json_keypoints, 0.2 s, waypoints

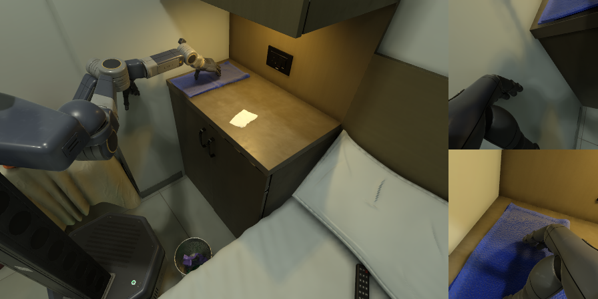R 758 -378 829, 37 20 -91, 63 -77 9, 95, tips 16 -7 123, 21 102 126, 4 104 125, -13 105 122, -28 102 103. L 530 -74 799, 0 0 -100, -100 0 0, 96, tips 15 12 123, 21 -106 124, 4 -106 125, -13 -107 122, -28 -104 102. Camera -321 -631 1417, 69 10 -72, 14 -99 0
{"right": {"points": [713.4, -401.7, 937.8, 722.0, -333.6, 823.8, 794.7, -422.1, 834.4], "thumb": [16.1, -6.9, 123.1], "index": [21.1, 101.8, 125.5], "middle": [3.8, 104.5, 125.3], "ring": [-12.7, 105.4, 121.6], "little": [-28.1, 102.3, 103.4]}, "left": {"points": [530.0, -74.2, 918.8, 472.3, -74.5, 798.7, 588.3, -74.2, 799.0], "thumb": [15.1, 12.2, 123.0], "index": [21.0, -105.8, 124.2], "middle": [4.0, -106.3, 125.3], "ring": [-12.5, -106.8, 121.6], "little": [-27.8, -104.0, 102.4]}}

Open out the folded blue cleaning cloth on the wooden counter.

{"right": {"points": [712.7, -394.0, 962.4, 715.3, -329.1, 846.7, 794.3, -409.3, 858.9], "thumb": [15.1, -6.9, 125.1], "index": [21.1, 102.7, 125.5], "middle": [3.8, 102.4, 125.3], "ring": [-12.7, 102.3, 121.6], "little": [-28.1, 101.0, 103.6]}, "left": {"points": [529.6, -74.3, 919.3, 471.9, -74.5, 799.1, 587.9, -74.3, 799.4], "thumb": [15.0, 12.0, 123.1], "index": [21.1, -105.6, 124.2], "middle": [4.0, -106.2, 125.3], "ring": [-12.6, -106.9, 121.5], "little": [-28.4, -104.7, 102.2]}}
